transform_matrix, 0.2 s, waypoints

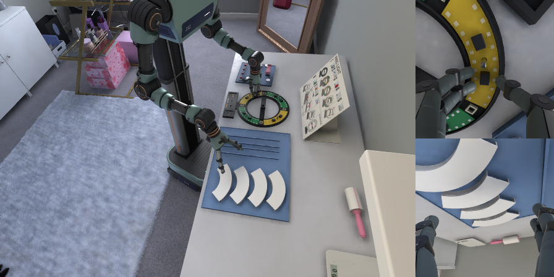R 471 -290 136, 55 0 -83, 0 100 0, 126, tips 0 -75 146, 12 74 147, -12 74 147. L 280 274 30, 0 -1 -100, -84 55 -1, 28, tips 0 24 146, 12 -23 147, -12 -20 147. Base. Camera 845 -866 1121, -42 48 -77, 81 58 -8
right matrix: -0.834 -0.001 0.551 0.471 -0.002 1.000 -0.001 -0.290 -0.551 -0.001 -0.834 0.136; gripper: 0.126; thumb: 0.000 -0.075 0.146; index: 0.012 0.074 0.147; middle: -0.012 0.074 0.147
left matrix: -0.547 -0.837 0.002 0.280 -0.837 0.547 -0.015 0.274 0.011 -0.010 -1.000 0.030; gripper: 0.028; thumb: 0.000 0.024 0.146; index: 0.012 -0.023 0.147; middle: -0.012 -0.020 0.147
base: 0.000 0.000 0.000

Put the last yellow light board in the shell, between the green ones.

right matrix: -0.834 -0.001 0.551 0.471 -0.002 1.000 -0.001 -0.290 -0.551 -0.002 -0.834 0.137
left matrix: -0.502 -0.865 0.003 0.274 -0.865 0.502 -0.015 0.278 0.011 -0.010 -1.000 0.054; gripper: 0.030; thumb: 0.000 0.025 0.146; index: 0.012 -0.022 0.147; middle: -0.012 -0.020 0.146
